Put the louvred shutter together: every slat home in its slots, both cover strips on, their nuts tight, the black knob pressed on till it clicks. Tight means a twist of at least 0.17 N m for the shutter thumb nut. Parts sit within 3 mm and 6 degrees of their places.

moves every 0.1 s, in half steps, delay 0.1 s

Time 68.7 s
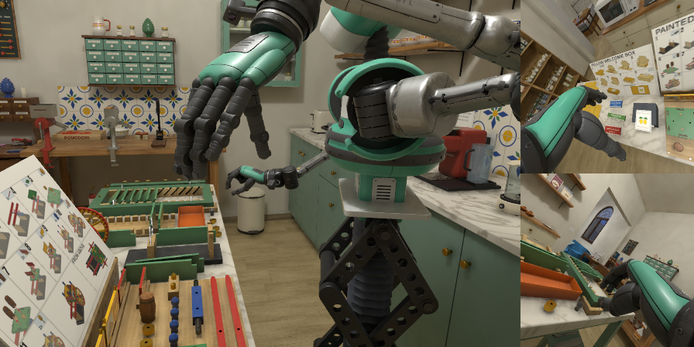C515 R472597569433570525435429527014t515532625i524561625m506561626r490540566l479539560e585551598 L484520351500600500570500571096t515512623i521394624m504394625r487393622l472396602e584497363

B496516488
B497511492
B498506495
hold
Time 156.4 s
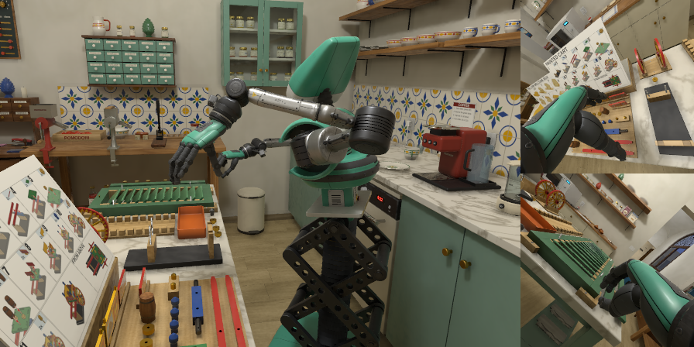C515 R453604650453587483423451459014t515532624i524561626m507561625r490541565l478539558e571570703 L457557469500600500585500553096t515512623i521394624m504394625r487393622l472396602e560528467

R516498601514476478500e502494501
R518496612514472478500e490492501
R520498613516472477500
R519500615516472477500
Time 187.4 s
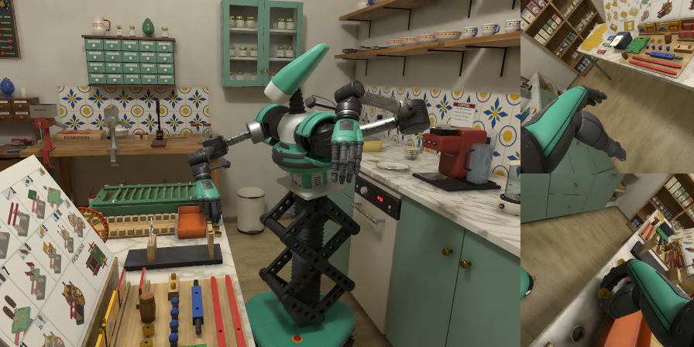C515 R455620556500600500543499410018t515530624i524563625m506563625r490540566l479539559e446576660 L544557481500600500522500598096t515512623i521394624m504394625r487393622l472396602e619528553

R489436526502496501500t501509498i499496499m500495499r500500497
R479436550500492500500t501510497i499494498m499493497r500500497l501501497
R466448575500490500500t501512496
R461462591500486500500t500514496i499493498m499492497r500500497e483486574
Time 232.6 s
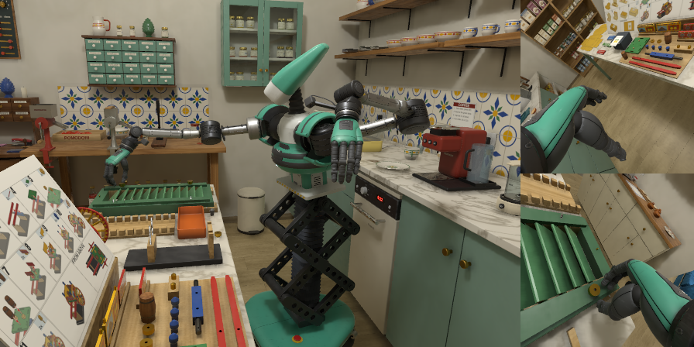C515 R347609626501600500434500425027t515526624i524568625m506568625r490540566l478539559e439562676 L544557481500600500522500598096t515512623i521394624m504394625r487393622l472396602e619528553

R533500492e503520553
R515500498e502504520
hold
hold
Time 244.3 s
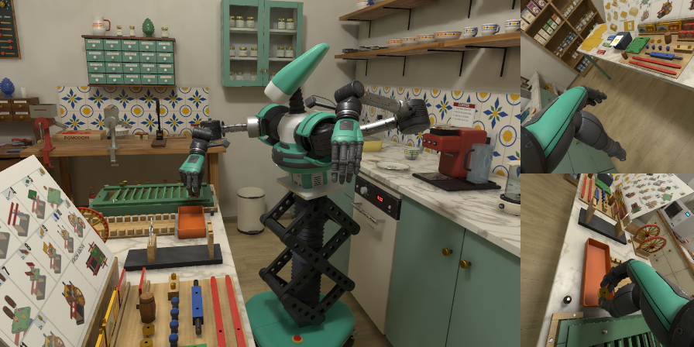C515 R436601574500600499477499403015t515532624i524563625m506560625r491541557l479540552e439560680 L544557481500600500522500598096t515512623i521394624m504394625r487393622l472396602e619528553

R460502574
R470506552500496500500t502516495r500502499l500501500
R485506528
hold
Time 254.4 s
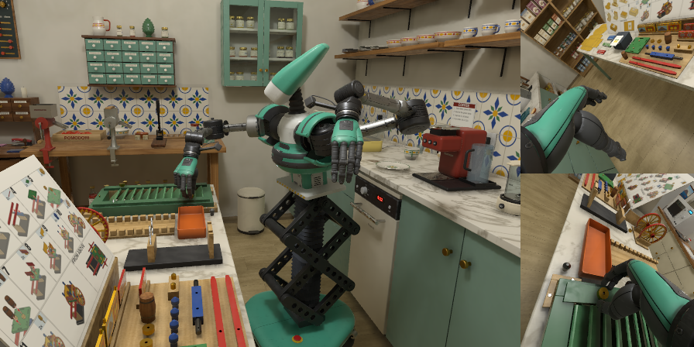C515 R429608587500600500480500402027t515526625i524568625m506568625r490541566l479539559e441561695 L544557481500600500522500598096t515512623i521394624m504394625r487393622l472396602e619528553

hold
hold
R484500511
R467502520
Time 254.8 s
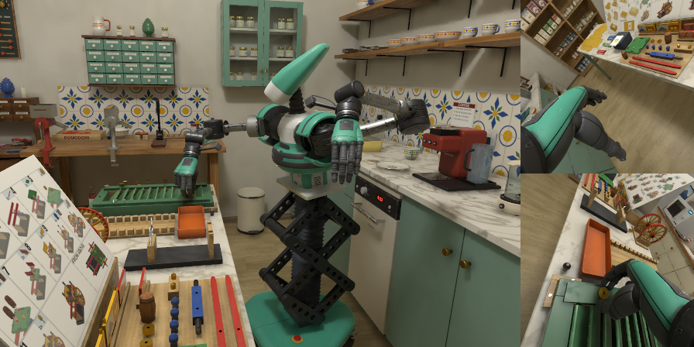C515 R429607587500600500480500402027t515526625i524568625m506568625r490541566l479539559e441561695 L544557481500600500522500598096t515512623i521394624m504394625r487393622l472396602e619528553

R466502503
R487502476
R536500464
R574500475
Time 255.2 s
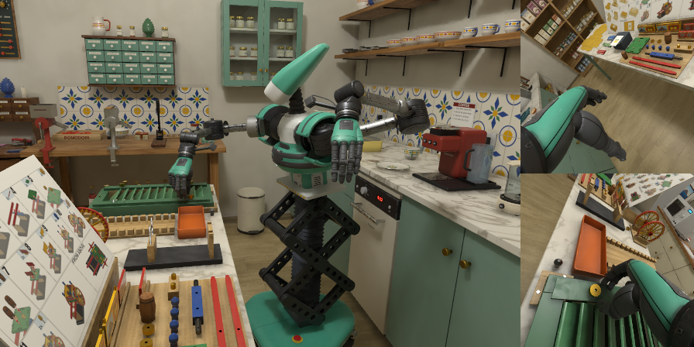C515 R425608586500600500480500402027t515526625i524568625m506567625r490541566l479539559e441561694 L544557481500600500522500598096t515512623i521394624m504394625r487393622l472396602e619528553

R568500504
R534498528t506505499
R470498538e507492535
R428500526e503492518
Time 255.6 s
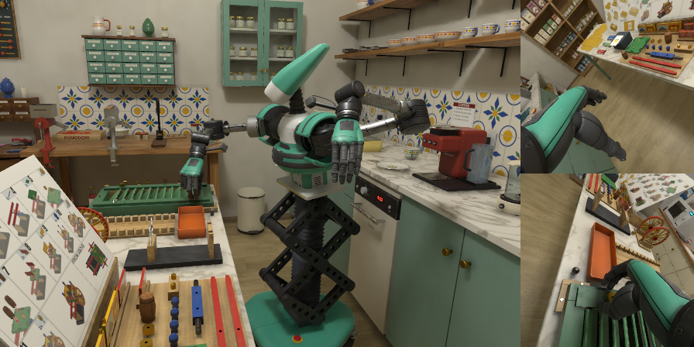C515 R435608587500600500480500402027t515526624i524568625m506568625r490541566l479539559e441562695 L545557481500600500522500598096t515512623i521394624m504394625r487393622l472396602e619528553

R428502498t499500500
R466502472
R529498464
R574498475
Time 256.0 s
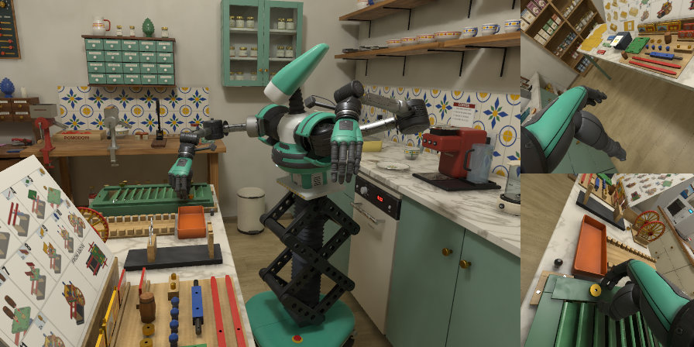C515 R425608586500600500480500402027t515526624i524568625m506568625r490541566l479539559e441561694 L544557481500600500522500598096t515512623i521394624m504394625r487393622l472396602e619528553

R570498505t501500500
R535498526t507505500
R468500537t502502500
R426500525
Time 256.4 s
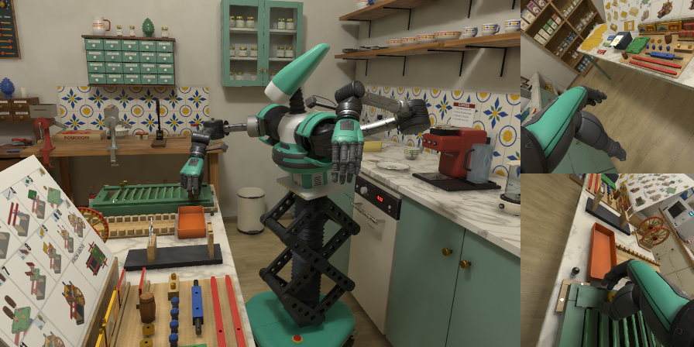C515 R435608587500600500480500402027t515526624i524568625m506568625r490541566l479539559e441561695 L545557481500600500522500598096t515512623i521394624m504394625r487393622l472396602e619528553

R428500498e497494489
R467502473
R531500465
R573500477
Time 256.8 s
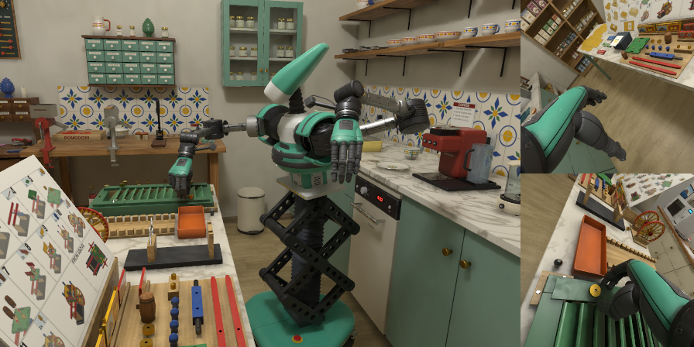C515 R425608586500600500480500402027t515526624i524568625m506568625r490541566l479539559e441561694 L544557481500600500522500598096t515512623i521394624m504394625r487393622l472396602e619528553

R568498504
R534498525t505505500
R469500535
R428500526
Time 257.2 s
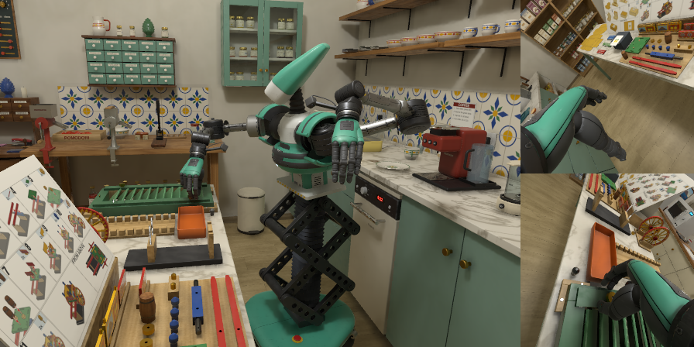C515 R435608587500600500480500402027t515526625i524568625m506568625r490541566l479539559e441561695 L545557481500600500522500598096t515512623i521394624m504394625r487393622l472396602e619528553

R428500498e497496489
R466500475t500499500e493494470
R531500465e494498468
R574500475e497496486
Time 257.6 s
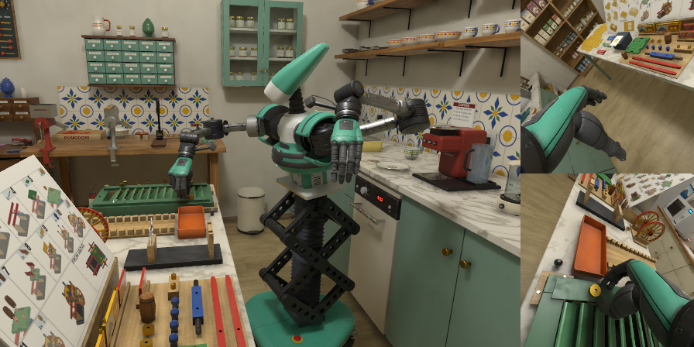C515 R425608586500600500480500402027t515526625i524568625m506568625r490541566l479539559e441561694 L544557481500600500522500598096t515512623i521394624m504394625r487393622l472396602e619528553

R568498504e503498511
R533498527t505505499e506498529
R468498537
R426500525t500501500
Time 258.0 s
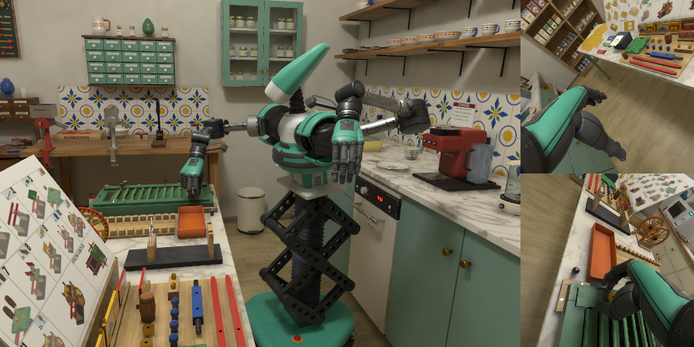C515 R435608587500600500480500402027t515526624i524568625m506568625r490541566l479539559e441560695 L545557481500600500522500598096t515512623i521394624m504394625r487393622l472396602e619528553

R427500497
R467502473
R531500465
R573498477
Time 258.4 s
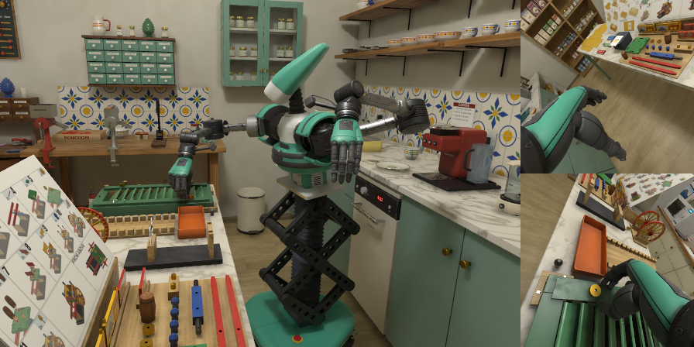C515 R425608586500600500480500402027t515526625i524568625m506568625r490541566l479539559e441561694 L544557481500600500522500598096t515512623i521394624m504394625r487393622l472396602e619528553

R568498504
R534498525t505505499e505492531
R469500535
R426500525
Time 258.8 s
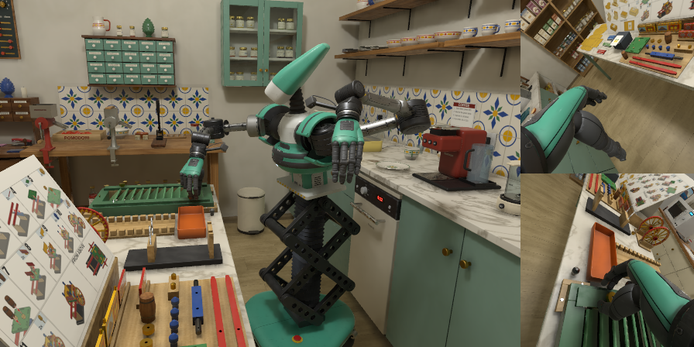C515 R435608587499600500480500402027t515526624i524568625m506568625r490541566l479539559e441560695 L545557481500600500522500598096t515512623i521394624m504394625r487393622l472396602e619528553

R428500498
R465500476
R514500478
R540498496
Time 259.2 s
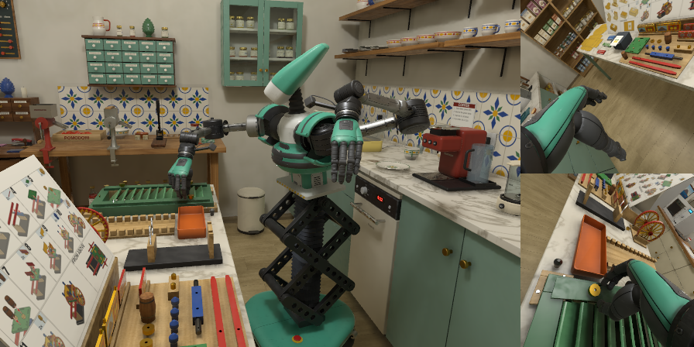C515 R424608587500600500480500402027t515526624i524568625m506568625r490541566l479539559e440560694 L544557481500600500522500598096t515512623i521394624m504394625r487393622l472396602e619528553

R535500507
hold
hold
hold
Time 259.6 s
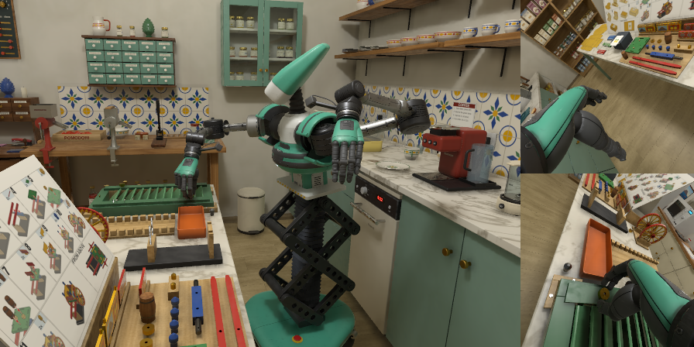C515 R430608587500600500480500402027t515526624i524568625m506568625r490541566l479539559e441561695 L544557481500600500522500598096t515512623i521394624m504394625r487393622l472396602e619528553

hold
hold
R502498501500502500500
R502498504500504500500t500501500i500497500m500498500
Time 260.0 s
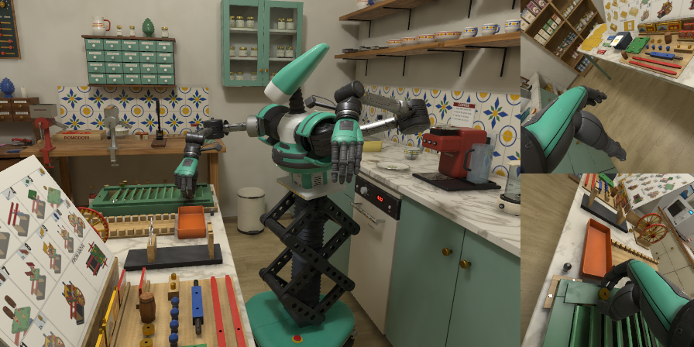C515 R430608586500600500480500402027t515526624i524568625m506568625r490541566l479539559e441561695 L544557481500600500522500598096t515512623i521394624m504394625r487393622l472396602e619528553

R501500503t500503500i500495500m500495500
R499502502i500495500
R500502500t500503500i500495500m500495500
R500500500500502500500t500503500i500495500m500500501
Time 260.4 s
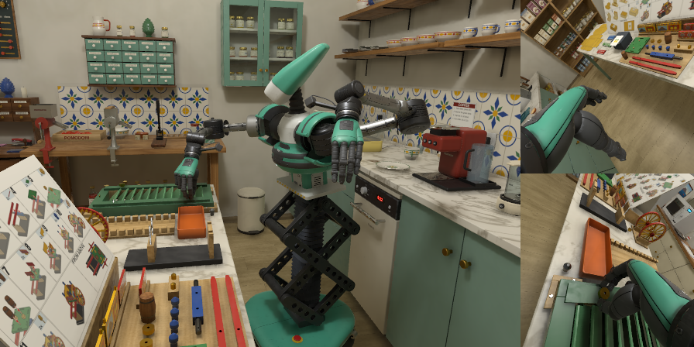C515 R430608587500600500478500402020t515528624i524563625m506564625r490541566l479539559e441561695 L544557481500600500522500598096t515512623i521394624m504394625r487393622l472396602e619528553

R502500501i499500500m500501500
R502500501500506500500t500505499i499496499m500496499
R500500500500518500500t502519494i498489496m499489495r500500497l500500498
R500500500500530500500t503529488i498483493m499483492
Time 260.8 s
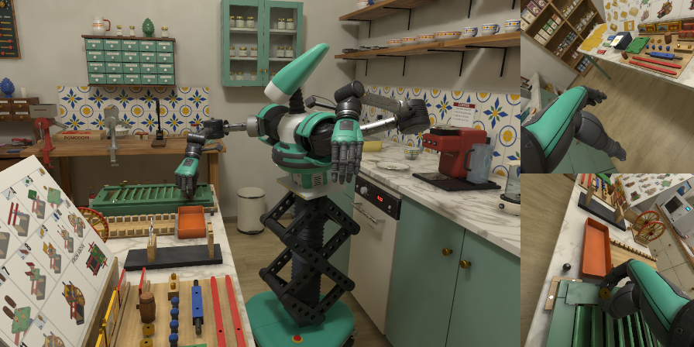C515 R430608587500600500475500403018t515530624i524562626m506563626r490541566l479539559e441561695 L544557481500600500522500598096t515512623i521394624m504394625r487393622l472396602e619528553

R500500500500536500500t504530487r500500497l501500497
R499500502500538500500t504530487i497484494m499483492r500500497e499492495
R499500502500538500500t503524491i497489496m499486494r500500497l501501498
R499500502500538500500r500500497l501501498
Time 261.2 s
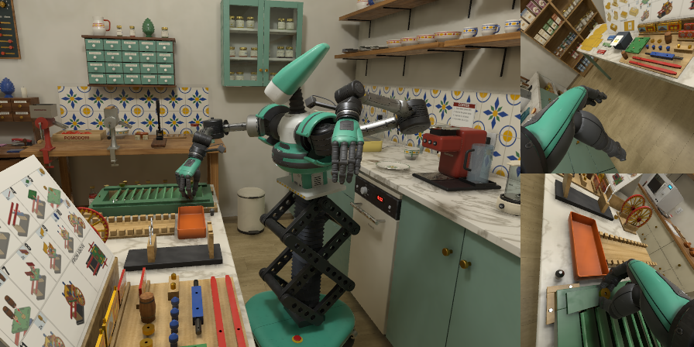C515 R430608587500600500452500412014t515532623i524559625m506562625r490541562l479540556e441560694 L544557481500600500522500598096t515512623i521394624m504394625r487393622l472396602e619528553

R499500502500538500500t504527489i497486495m500484493r500500497l500500498
R499500502502538501500t504530487i497484494m500482492l500500498
R498500503502538501500t505533484i497483493m499481490r500501497l500500498
R498500503502538501500l500501498
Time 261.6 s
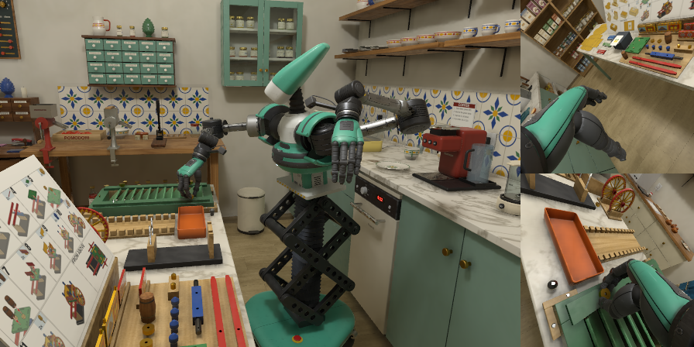C515 R430608586500600500431500428014t514532623i524559625m507562625r490540559l479540554e440560691 L544557481500600500522500598096t515512623i521394624m504394625r487393622l472396602e619528553

R498500503500538500500l500501498
R496500502500538500500m502482491r499501498
R497500501502536501500e495494469
R497500501502536501500
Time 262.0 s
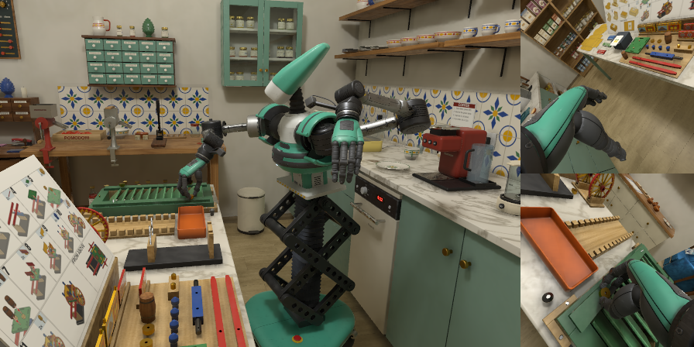C515 R430608587500600499415500448011t513533623i525559625m503559624r490542556l478541551e440561686 L544557481500600500522500598096t515512623i521394624m504394625r487393622l472396602e619528553

R497500501502528501500
R497498501501520498500
R497500501501514498500
R497500501500512500500
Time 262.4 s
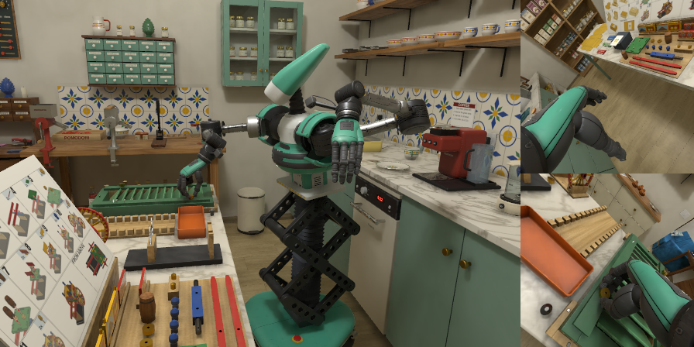C515 R430608586500600500407500464011t512533623i525559625m504560624r490542556l478541551e439560681 L544557481500600500522500598096t515512623i521394624m504394625r487393622l472396602e619528553

R497500501500512500500t509532485i496483493r500501500l500501500
R497500501500512500500
R497500501501514498500
R497500501501512498500
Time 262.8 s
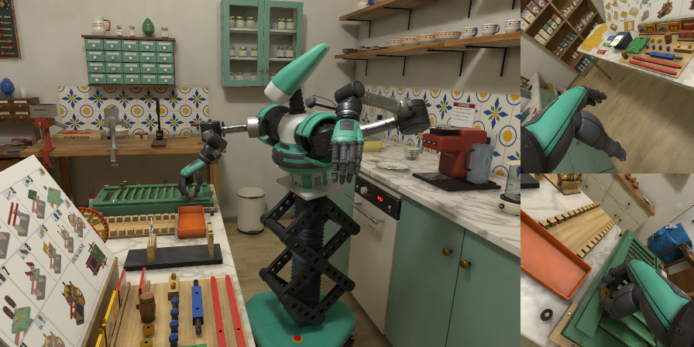C515 R430608586500600499404499471011t512533623i526557625m504560624r490543556l478542551e439561679 L544557481500600500522500598096t515512623i521394624m504394625r487393622l472396602e619528553

R497500501501512498500
R497500501502512501500t511533485i494484493
R499500502502514501500
R499500502500514500500
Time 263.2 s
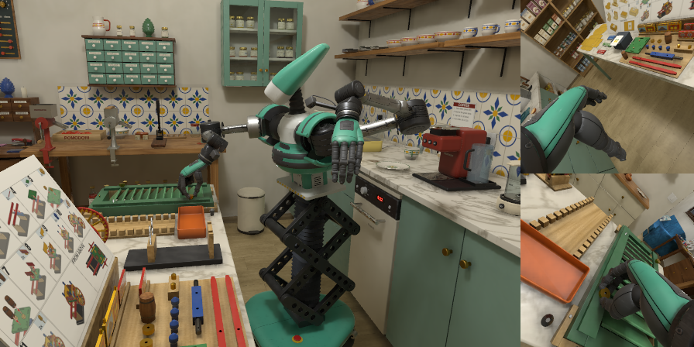C515 R430608586500600500402500480011t512533623i525558625m504560624r490543556l478542551e439561677 L544557481500600500522500598096t515512623i521394624m504394625r487393622l472396602e619528553

R498500503501512498500
R498500503501512498500
R498500503500512500500
R499500502500514500500
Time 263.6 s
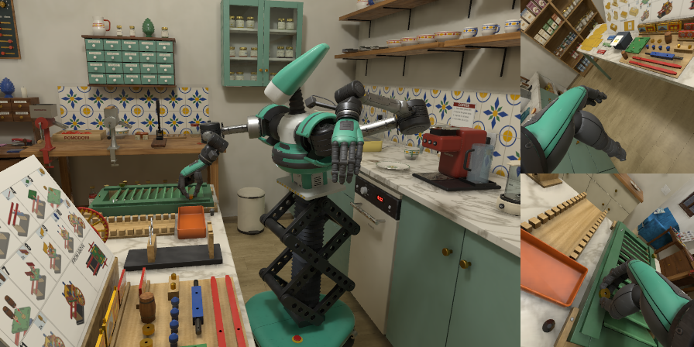C515 R430608586500600500401500488012t512532623i524559625m504560624r490543556l478542551e439562674 L544557481500600500522500598096t515512623i521394624m504394625r487393622l472396602e619528553

R499500502500514500500
R498500503501514498500
R498500503501512498500t512534484i497482492
R498500503503512499500e501494487
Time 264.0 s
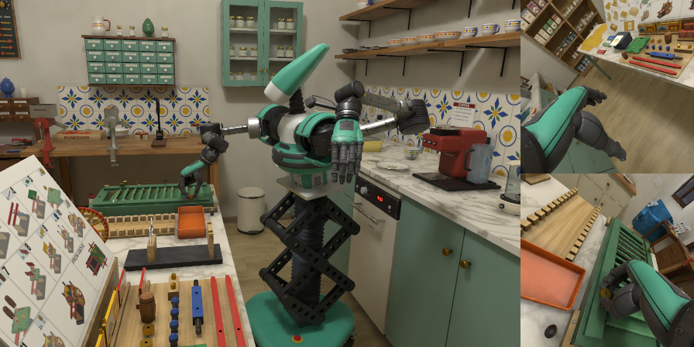C515 R430608586500600499400500497012t512532623i524559625m504560624r490543556l478542551e440562672 L544557481500600500522500598096t515512623i521394624m504394625r487393622l472396602e619528553

R499500502502512501500
R499500502500514500500i495481491m501484492
R497500501500514500500
R497500501501512498500
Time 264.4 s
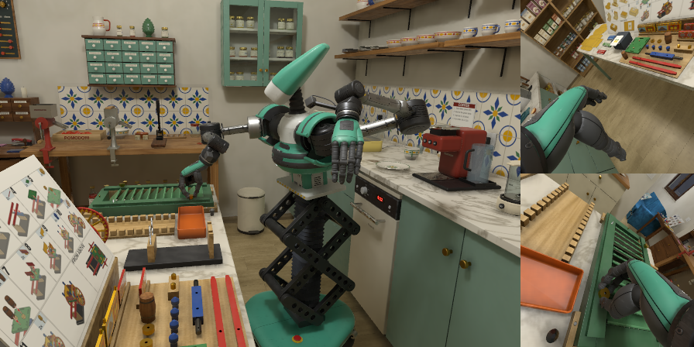C515 R430608587500600500400500506010t512533623i528556624m504559624r490543556l478542551e440562670 L544557481500600500522500598096t515512623i521394624m504394625r487393622l472396602e619528553

R498498499500508500500t512534483i491482490
hold
hold
Rt513534483i498481492
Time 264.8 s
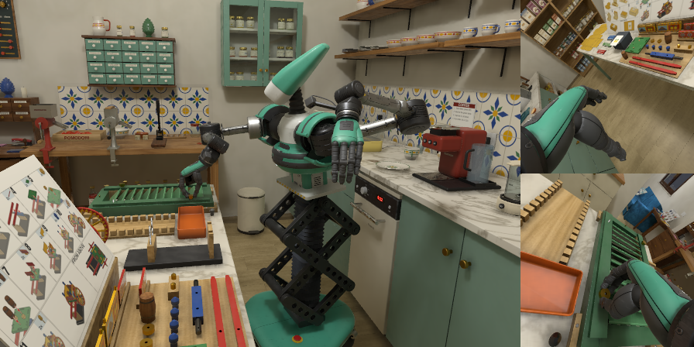C515 R430608586500600500401500510012t512532623i522560625m503559624r490543556l478542551e440562668 L544557481500600500522500598096t515512623i521394624m504394625r487393622l472396602e619528553

R501498503500500500500i501482493
hold
Rt509535483i499481492
Rt508534484i496479491
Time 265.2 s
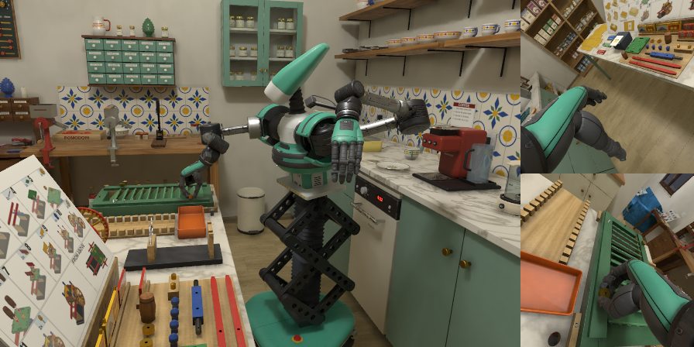C515 R430608587499600500400499510012t517532623i524560625m503559624r490543556l478542551e440562668 L544557481500600500522500598096t515512623i521394624m504394625r487393622l472396602e619528553

hold
hold
R500500500500500500500t508534484i499480492
hold
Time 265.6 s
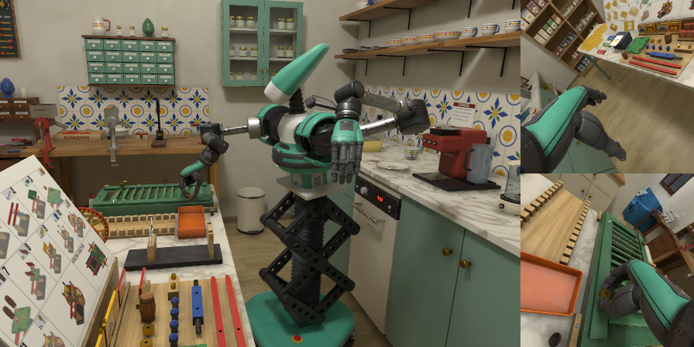C515 R430608586499600500400499510013t515532624i520560625m503559624r490543556l478542551e440562668 L544557481500600500522500598096t515512623i521394624m504394625r487393622l472396602e619528553

hold
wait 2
R500498500t506530487i498483493m502486493
R500496500t502513496i499493498m501494498
Rt500499500i500501500m499500500
